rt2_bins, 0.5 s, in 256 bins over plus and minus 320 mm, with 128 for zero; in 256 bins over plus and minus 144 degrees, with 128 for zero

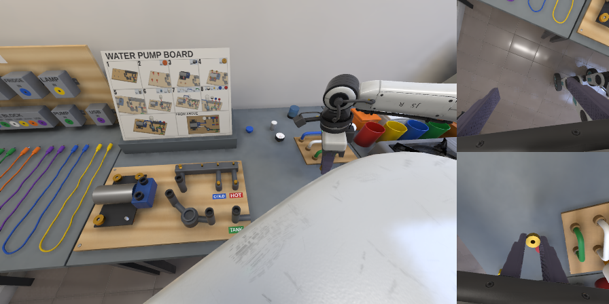R 215 -480 75, -23 -17 -96, 59 -81 0, 25. L 330 430 270, 0 0 -100, 0 -100 0, 128. Base. Head -34 49. Camera 135 -44 509, 54 -37 -76, -56 -83 0

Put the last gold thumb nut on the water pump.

0 172 163 138 128 128 161 255 128 128 128 128 128 128 0 128 128 128 128 128
